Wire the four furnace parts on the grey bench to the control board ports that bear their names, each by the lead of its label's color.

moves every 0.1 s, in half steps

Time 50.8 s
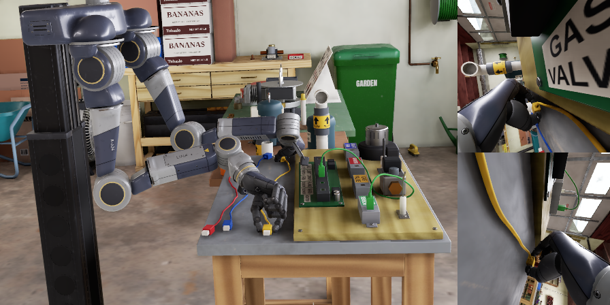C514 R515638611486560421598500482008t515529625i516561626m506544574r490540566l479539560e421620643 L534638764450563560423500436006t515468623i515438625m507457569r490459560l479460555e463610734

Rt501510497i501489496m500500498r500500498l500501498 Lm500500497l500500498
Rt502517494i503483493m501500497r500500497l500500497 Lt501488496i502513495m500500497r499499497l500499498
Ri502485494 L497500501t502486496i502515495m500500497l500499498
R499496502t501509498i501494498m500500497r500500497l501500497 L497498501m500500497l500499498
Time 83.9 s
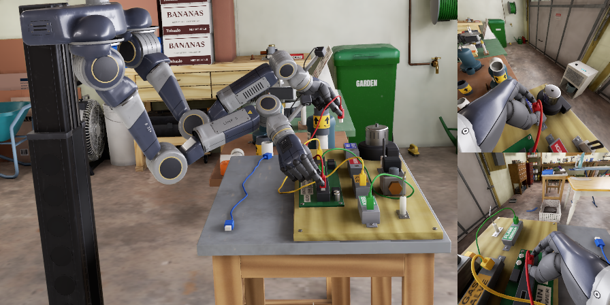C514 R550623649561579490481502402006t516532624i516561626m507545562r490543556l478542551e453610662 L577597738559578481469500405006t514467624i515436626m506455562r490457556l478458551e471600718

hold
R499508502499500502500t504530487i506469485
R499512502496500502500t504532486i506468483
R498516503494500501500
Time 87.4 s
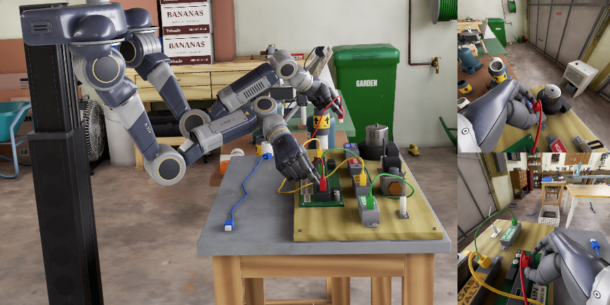C514 R547621650560578485482495402017t515524624i515570625m507544569r490541562l478540556e451611662 L577597738558579480469499405007t515467624i516437625m506455562r490457556l478458551e471599718

R475462497502494501500m500499504r500500502l500500502
R475458495502492501500m500500502r500500502
R474454492502488501500m500500501 L496498492
R474454489502488501500r500499501l501500501 L492500483500496500500
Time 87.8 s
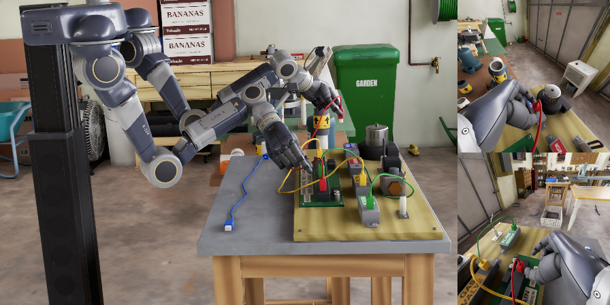C514 R542613649560579490488497401017t515524625i515570626m506543573r490541565l478540558e449612660 L577597738558579480469499405007t515467624i516437625m506455562r490457556l478458551e471599718

R472456484502488501500r500499501 L488502468501494498500
R471458478500488500500 L485502451501492498500
R469462474503486499500r500500501l500499501 L482506434500488500500
R469466471503486499500 L482510424502486501500
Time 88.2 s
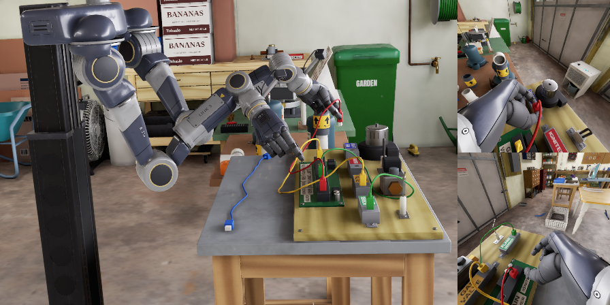C514 R536604645561579497498498400017t515524625i515570626m506543574r490540566l479540559e447614658 L574598728560579485476500403007t515467624i516437625m506455562r490457556l478458551e469599714

R469472464502488501500 L483518423502486501500
R468476461502488501500 L486526425500486500500
R467482460500488500500 L491534428500486500500
R467486460500488500500 L495540433500488500500
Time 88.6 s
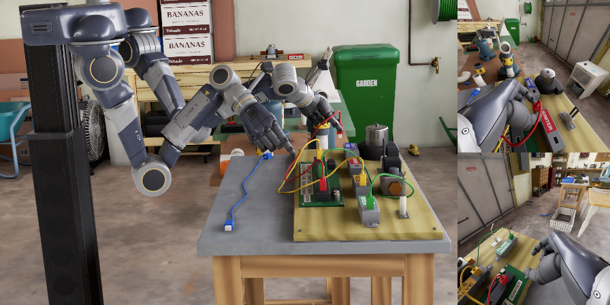C514 R529598637560580504508499400017t515524625i515570626m506543574r490540566l478539560e443616655 L572604711561579492486501401007t515467624i516437625m506455562r490457556l478458551e468596709

R469490464502488501500 L500542444500490500500
R473494469502490501500 L502542455500492500500
R479498478 L502530472
R485498487500498500500 L502520487499498502500
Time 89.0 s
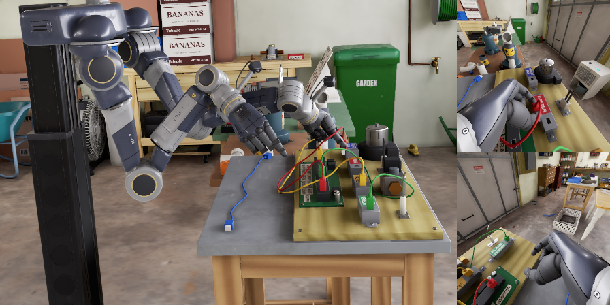C514 R524597630559580509515500401017t515524625i515570626m506543574r490540566l478539560e439617652 L572613701561579496492501400007t515467624i516437625m506455562r490457556l478458551e469593707

L501508496
hold
hold
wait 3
L498498503
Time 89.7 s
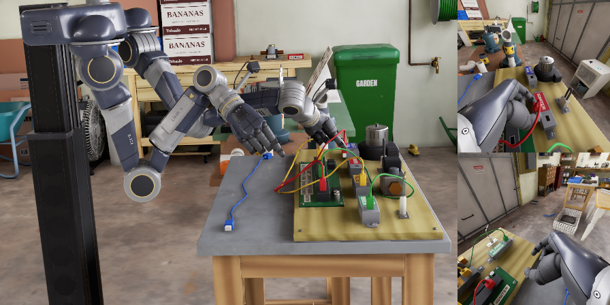C514 R523597630559580509515500401017t515524625i515570626m506543574r490540566l478539560e438617651 L573614701561579496493501400007t515467624i516437625m506455562r490457556l478458551e470592706

hold
hold
L496500502
L497500501t501491498i501510497
L504500498t501490497i502511496
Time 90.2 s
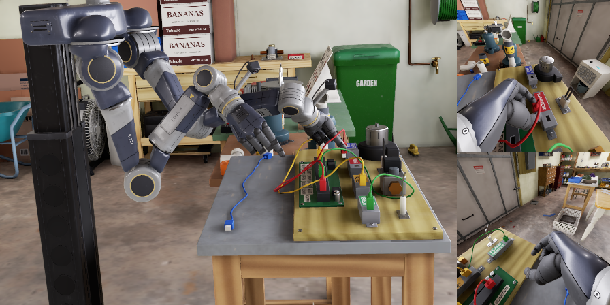C514 R523597630559580509515500401017t515524625i515570626m506543574r490540566l478539560e439617651 L573614700561579496493501400007t515467624i515437625m506455562r490457556l478458551e469593706

L512500496
R499500502 L520502492t501489497i502511497
L523504487
L522510489
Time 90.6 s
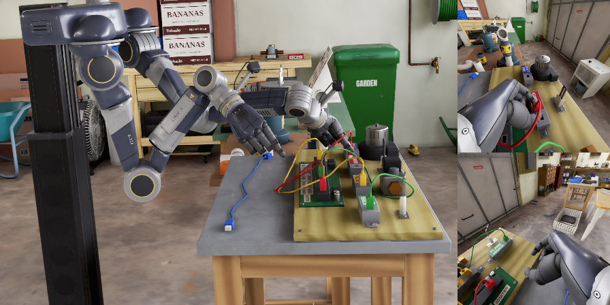C514 R523597630559580509515500401017t515524625i515570626m506543574r490540566l478539560e438617651 L578615698561579496493501400006t515467624i516437625m506455562r490457556l478458551e473589706

L520514492
L513514495
L507512497
L501506498
